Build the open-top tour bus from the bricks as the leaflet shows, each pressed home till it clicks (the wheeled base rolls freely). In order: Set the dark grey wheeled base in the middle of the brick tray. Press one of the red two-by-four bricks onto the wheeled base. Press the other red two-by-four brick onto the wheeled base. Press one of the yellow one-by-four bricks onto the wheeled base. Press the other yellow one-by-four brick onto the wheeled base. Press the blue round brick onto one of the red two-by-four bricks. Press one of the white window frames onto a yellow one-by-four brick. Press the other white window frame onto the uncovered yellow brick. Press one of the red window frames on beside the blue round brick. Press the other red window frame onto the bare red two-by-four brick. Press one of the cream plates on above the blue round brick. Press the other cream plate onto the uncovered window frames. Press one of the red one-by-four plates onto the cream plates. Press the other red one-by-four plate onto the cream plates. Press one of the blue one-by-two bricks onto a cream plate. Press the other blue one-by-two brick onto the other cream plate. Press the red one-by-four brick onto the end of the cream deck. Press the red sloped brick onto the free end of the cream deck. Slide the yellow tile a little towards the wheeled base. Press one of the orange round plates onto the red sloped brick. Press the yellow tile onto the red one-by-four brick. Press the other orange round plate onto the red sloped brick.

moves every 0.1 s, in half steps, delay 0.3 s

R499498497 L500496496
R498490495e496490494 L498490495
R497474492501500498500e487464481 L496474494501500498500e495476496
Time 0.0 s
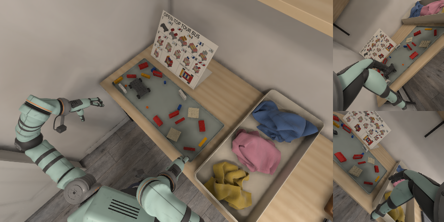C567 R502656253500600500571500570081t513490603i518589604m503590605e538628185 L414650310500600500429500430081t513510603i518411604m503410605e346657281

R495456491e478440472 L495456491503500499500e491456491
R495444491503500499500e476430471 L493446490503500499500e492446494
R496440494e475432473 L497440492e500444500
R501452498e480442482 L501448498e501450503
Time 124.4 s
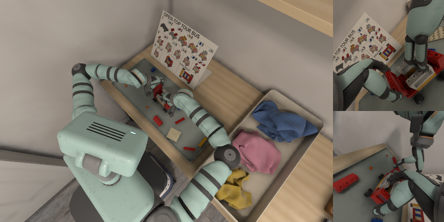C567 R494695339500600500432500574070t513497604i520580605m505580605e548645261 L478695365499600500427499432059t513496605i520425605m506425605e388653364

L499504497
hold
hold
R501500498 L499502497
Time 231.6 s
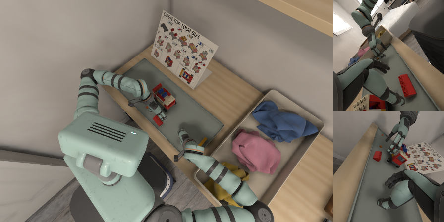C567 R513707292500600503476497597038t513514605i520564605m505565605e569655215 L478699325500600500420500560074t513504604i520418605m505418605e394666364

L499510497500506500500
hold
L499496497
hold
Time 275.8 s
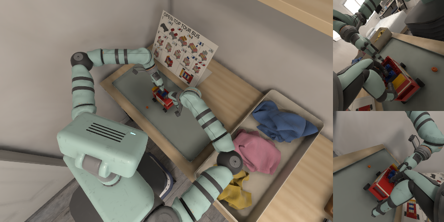C567 R501688337499600500432499574053t513495605i512583605m505536562e552650257 L481692362500600500432500574013t513478588i514442591m505463562e398636365

hold
Ri501500500 Lt503505505
R500498500 Lt503506506
hold
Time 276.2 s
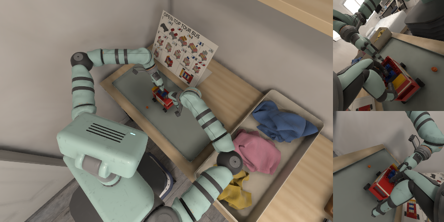C567 R501688337499600500432499574053t513495605i512584605m505536562e552651257 L481692362500600501432499574013t513478588i514442591m505463562e398636365

R500498500
Lt503506506
hold
hold
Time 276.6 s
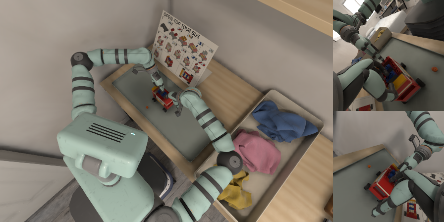C567 R501688337499600500432499574053t513495605i513584605m505536562e552651257 L481691362500600501432499574014t514479589i514442591m505463562e398636365

Ri500499500 L499510497t503507505
L499504497
L496496498t503507505
R501494498 L496488498
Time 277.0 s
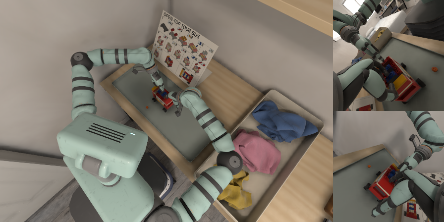C567 R501688338499600500432499574053t513495605i513584605m505536562e552651257 L481691362500600501432499574014t514479590i514442591m505463562e398636365

R499486497 L497482497t502504503
R501478494 L496476494t501501501
R508474477 L491466487t498496497
R518474460 L479464479t498494496
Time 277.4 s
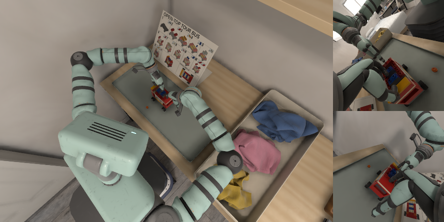C567 R501688338499600500432499574053t513495605i513584605m505536562e552650257 L481689363500600500432499574020t516485595i514442591m505463562e397635365

R531478437 L461484464498498499500t498495496
R541484420500502500500 L447510453
R546488411 L446534451
R546490409 L452552456498500499500
